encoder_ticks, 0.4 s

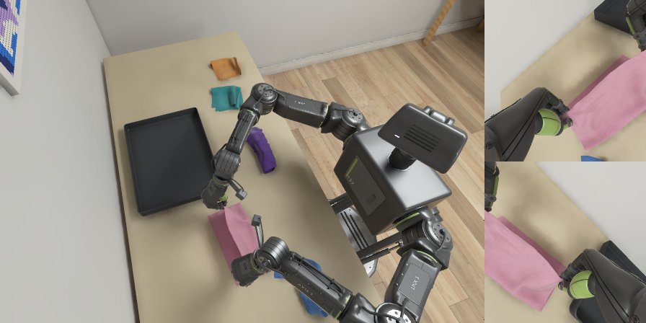R joints 102 35 -95 87 88 -74 43, 545 -132 871, -28 1 -96, 94 19 -28, 0, tips 13 40 125, 20 50 126, 4 49 125, -13 47 122, -27 49 110. L joints 110 31 -106 92 90 -70 60, 527 94 873, -27 -4 -96, -96 7 26, 0, tips 16 -42 125, 22 -54 126, 4 -47 125, -13 -47 122, -28 -49 110. Torso joints 258. Base. Camera 618 275 1835, -18 -49 -85, -94 33 0
3213,2447,963,3038,3053,1201,2541,0,13,40,125,20,50,126,4,49,125,-13,47,122,-27,49,110,3305,2395,846,3095,3077,1253,2725,0,16,-42,125,22,-54,126,4,-47,125,-13,-47,122,-28,-49,110,258,0,0,2048

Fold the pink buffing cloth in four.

3177,2382,960,2905,3088,1178,2456,0,17,60,118,20,38,121,5,45,123,-13,47,122,-27,50,110,3263,2349,838,2980,3126,1241,2660,0,17,-62,117,20,-42,121,4,-42,123,-13,-47,122,-28,-50,109,258,0,0,2048
